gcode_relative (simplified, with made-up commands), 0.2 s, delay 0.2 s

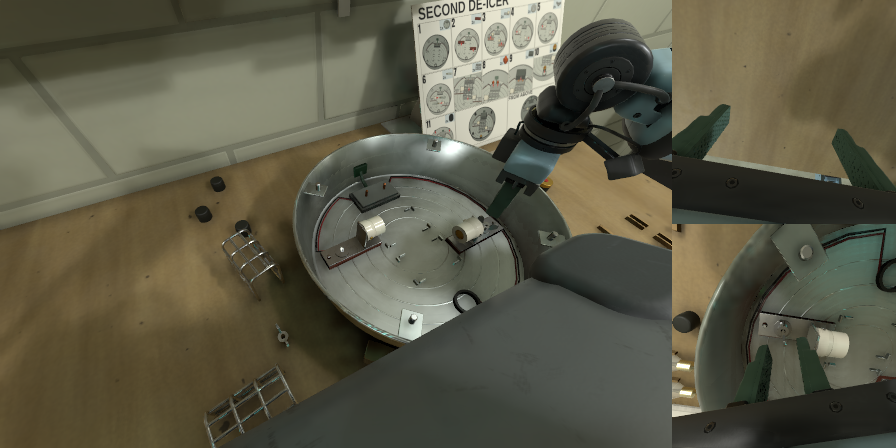R 352 -406 82, 1 1 -100, -43 90 1, 28. L 342 412 149, 0 -1 -100, 0 -100 1, 110. Base. Head -26 52. Camera 192 -33 414, 56 -27 -78, -43 -90 0

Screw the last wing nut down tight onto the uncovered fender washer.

T1 G91 G1 X-1.3 Y22.1 Z11.8 A0.0 B0.0 C6.4 S28.0
